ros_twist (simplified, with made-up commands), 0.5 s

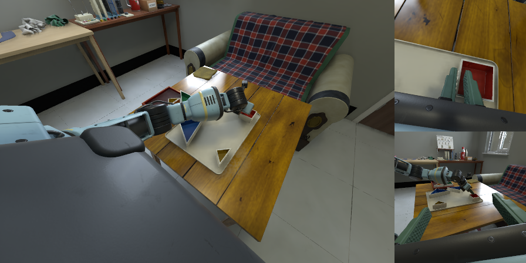R 469 -281 897, 36 93 -7, 91 -33 27, 110. L 772 199 673, 70 2 -72, 3 -100 1, 13. Base. Head 40 52. Camera 218 48 1144, 47 40 -79, 64 -77 0

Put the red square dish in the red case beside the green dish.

right_twist: {linear: {x: 0.000, y: 0.000, z: 0.000}, angular: {x: 0.00, y: 0.00, z: 0.00}}
right_gripper: {position: 0.110}
left_twist: {linear: {x: 0.010, y: 0.000, z: -0.026}, angular: {x: 0.00, y: 0.01, z: 0.00}}
left_gripper: {position: 0.013}
cmd_vel: {linear: {x: 0.000, y: 0.000}, angular: {z: 0.000}}
head: {pan: 0.00, tilt: 0.00}
